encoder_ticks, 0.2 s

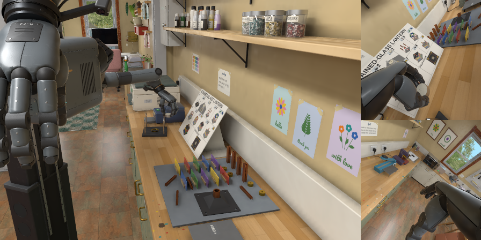R joints 62 114 -44 97 -100 91 -117, 479 -500 530, -1 0 -100, 50 -87 -1, 96, tips 17 -13 122, 29 106 123, 6 107 125, -18 107 121. L joints -43 42 53 86 91 -71 -60, 155 707 157, 0 -1 -100, -100 6 -1, 31, tips 17 -22 123, 25 -68 124, 6 -69 124, -13 -42 57. Torso joints 848. Base. Camera 740 -762 660, -31 89 -32, 94 33 0
2755,3342,1550,3155,907,3083,713,96,17,-13,122,29,106,123,6,107,125,-18,107,121,1562,2525,2653,3029,3080,1237,1369,31,17,-22,123,25,-68,124,6,-69,124,-13,-42,57,848,0,0,2048

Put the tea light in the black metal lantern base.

2755,3342,1550,3154,906,3083,713,96,17,-13,122,29,106,124,6,107,125,-18,107,121,1547,2512,2696,2963,3062,1271,1397,16,18,-37,120,25,-60,122,6,-62,122,-13,-41,58,848,0,0,2048
